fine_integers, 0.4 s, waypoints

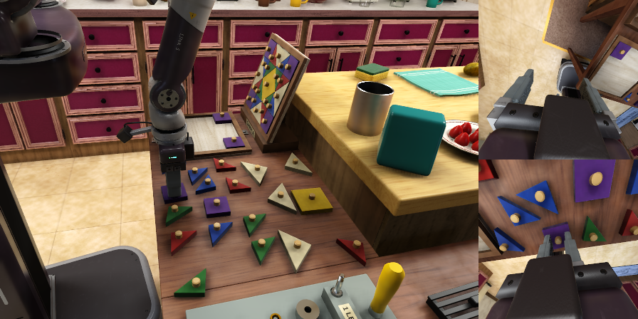R 271 -226 26, 0 0 -100, -17 -98 0, 26. L 450 282 196, 1 0 -100, 0 -100 0, 94. Base. Camera 132 -820 502, 37 74 -55, 91 -42 5
27118,-22642,2632,-31268,2745,4,2605,45009,28244,19613,31395,-12,164,9400,0,0,0

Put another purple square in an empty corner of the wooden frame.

27130,-22583,2627,-31270,2746,-17,5,44973,28245,19631,31387,-11,153,9400,-22,1,2
